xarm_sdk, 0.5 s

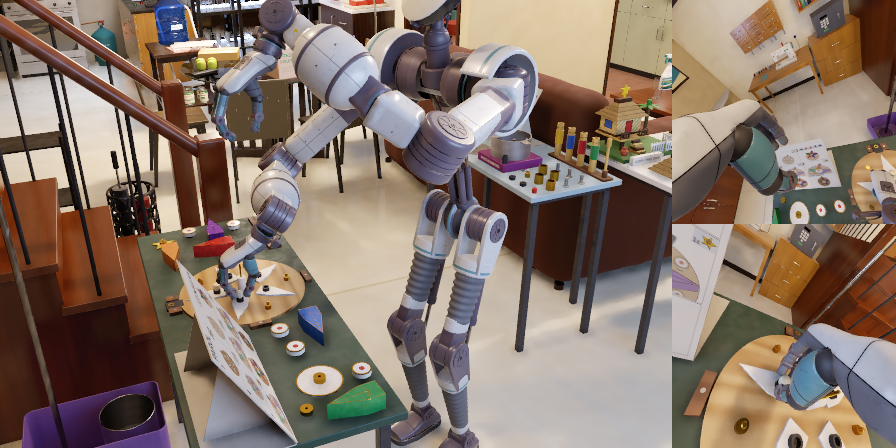R 649 -162 849, 1 0 -100, 80 -59 0, 16, tips 22 41 153, 30 77 154, 5 77 154. L 694 7 1370, -1 0 -100, -100 0 1, 50, tips 22 -23 153, 30 -93 155, 6 -93 154. Camera 1435 1262 1819, -56 -70 -43, -77 64 -3
right.set_servo_cartesian([648.5, -162.4, 848.8, 179.8, -0.3, 53.5])
right.set_gripper_position(112)
right.move_thumb(21.9, 41.0, 152.6)
right.move_index(30.0, 77.2, 154.2)
right.move_middle(5.2, 77.0, 154.0)
left.set_servo_cartesian([694.1, 6.9, 1370.3, 179.6, -0.2, -90.0])
left.set_gripper_position(358)
left.move_thumb(21.6, -22.8, 153.1)
left.move_index(29.6, -93.2, 154.7)
left.move_middle(6.1, -93.3, 154.3)

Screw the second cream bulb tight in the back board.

right.set_servo_cartesian([645.1, -165.2, 849.0, 179.4, -0.3, 105.3])
right.set_gripper_position(163)
right.move_thumb(21.8, 36.4, 152.8)
right.move_index(30.1, 80.2, 154.2)
right.move_middle(5.2, 79.9, 154.2)
left.set_servo_cartesian([693.6, 6.5, 1370.7, 179.6, -0.1, -90.0])
left.set_gripper_position(362)
left.move_thumb(21.6, -22.3, 153.6)
left.move_index(29.6, -94.1, 154.8)
left.move_middle(6.0, -93.2, 154.9)
